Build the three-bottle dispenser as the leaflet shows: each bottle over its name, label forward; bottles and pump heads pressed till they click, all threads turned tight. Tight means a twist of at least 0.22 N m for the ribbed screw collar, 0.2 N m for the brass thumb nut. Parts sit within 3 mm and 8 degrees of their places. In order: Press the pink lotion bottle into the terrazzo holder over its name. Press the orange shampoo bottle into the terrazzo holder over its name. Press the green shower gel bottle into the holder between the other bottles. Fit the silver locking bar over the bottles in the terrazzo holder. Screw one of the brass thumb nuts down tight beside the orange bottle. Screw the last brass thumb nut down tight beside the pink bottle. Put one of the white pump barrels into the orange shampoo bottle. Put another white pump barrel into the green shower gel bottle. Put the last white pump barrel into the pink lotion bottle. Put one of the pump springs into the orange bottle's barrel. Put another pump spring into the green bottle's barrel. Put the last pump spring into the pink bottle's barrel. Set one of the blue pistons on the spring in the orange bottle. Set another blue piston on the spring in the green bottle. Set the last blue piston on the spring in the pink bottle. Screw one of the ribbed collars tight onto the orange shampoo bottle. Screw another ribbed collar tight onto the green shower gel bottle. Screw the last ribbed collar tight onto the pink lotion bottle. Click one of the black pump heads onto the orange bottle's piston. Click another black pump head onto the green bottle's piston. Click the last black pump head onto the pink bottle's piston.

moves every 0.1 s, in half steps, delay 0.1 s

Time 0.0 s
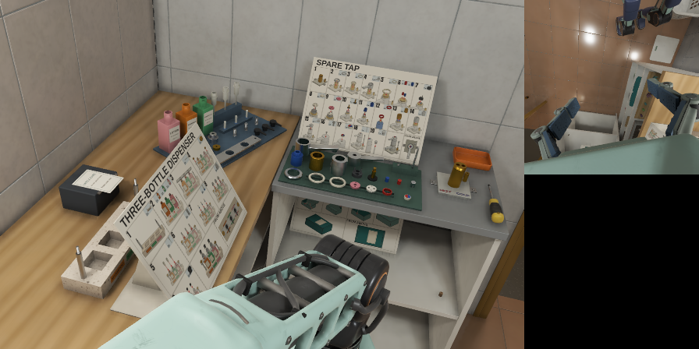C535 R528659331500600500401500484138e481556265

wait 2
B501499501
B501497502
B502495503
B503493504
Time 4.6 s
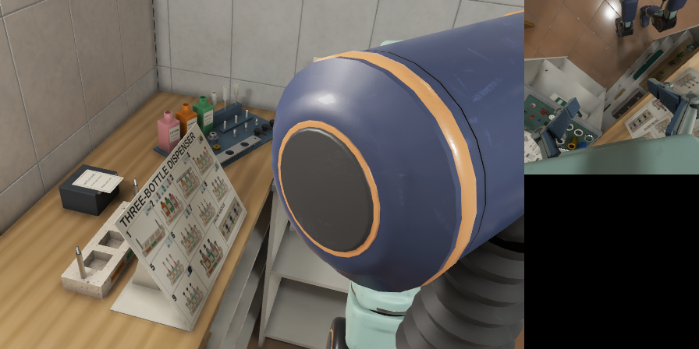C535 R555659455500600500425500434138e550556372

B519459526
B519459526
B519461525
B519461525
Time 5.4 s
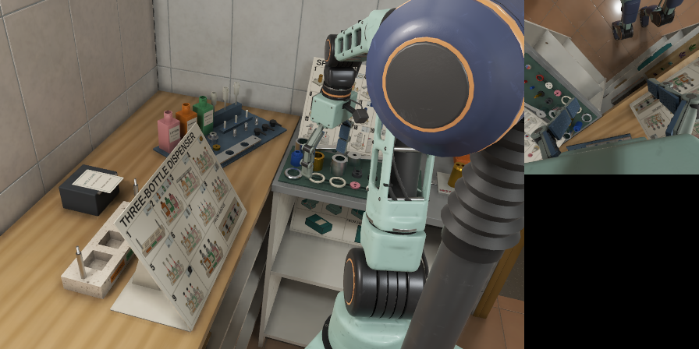C535 R550659491500600499436500423138e558556408

B518463524
B517464523
B517463523
B516465522
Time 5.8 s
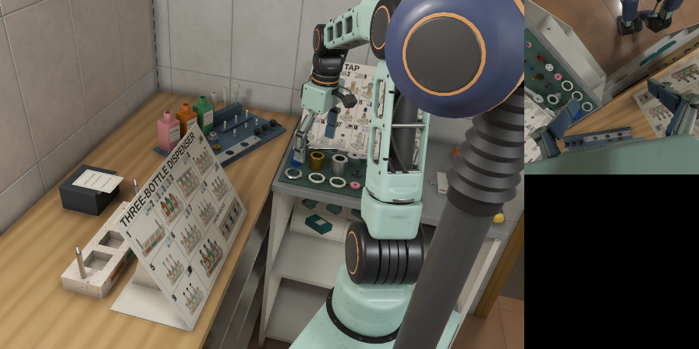C535 R545659509500600500443500418138e560556430

B516466522
B516466522
B516467521
B516468520
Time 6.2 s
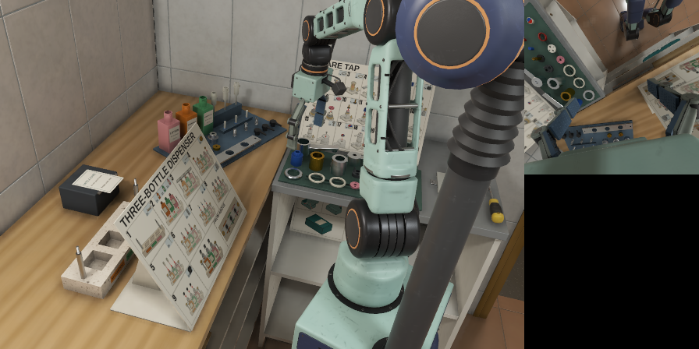C535 R540659524500600500448500414138e560556445

B515469520
B514469520
B513471519
B513472517
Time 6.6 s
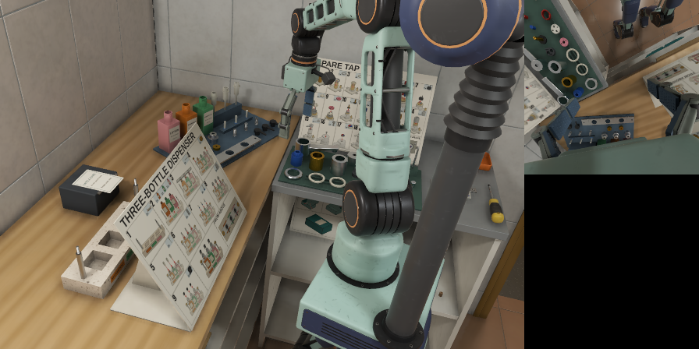C535 R535659535500600500453500412138e559556456

B513474517
B512474516
B512475516
B511476515
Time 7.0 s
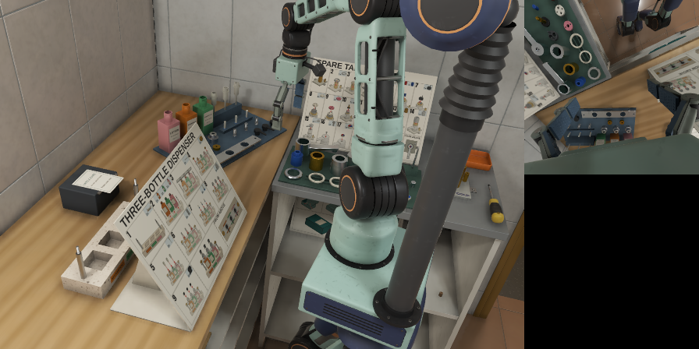C535 R530659546500600500458500409138e558556468

B510478514
B510480513
B509481512
B508482512
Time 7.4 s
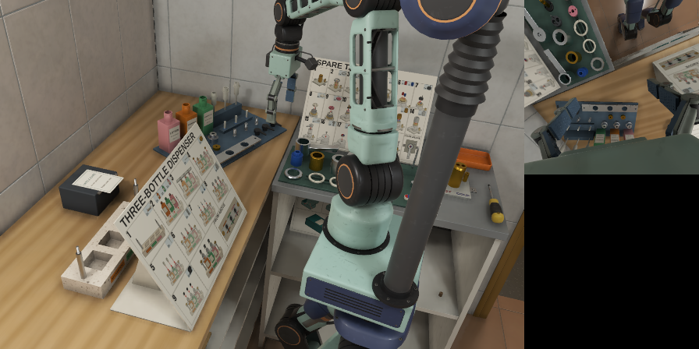C535 R525659555500600500462500408138e557556481

B508483511
B508484510
B507486509
B505488508
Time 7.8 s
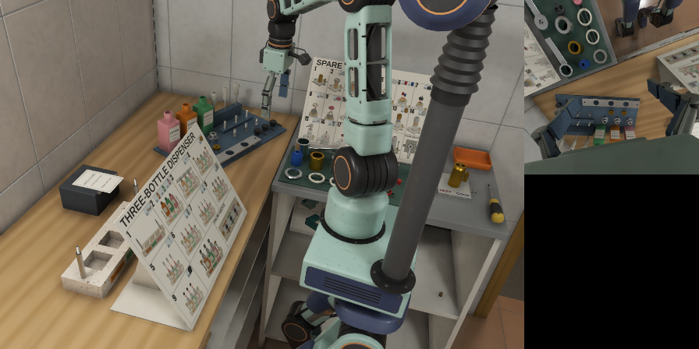C535 R522659561500600500464500407138e555556486

B505489507
B504490506
B504492505
B503494504
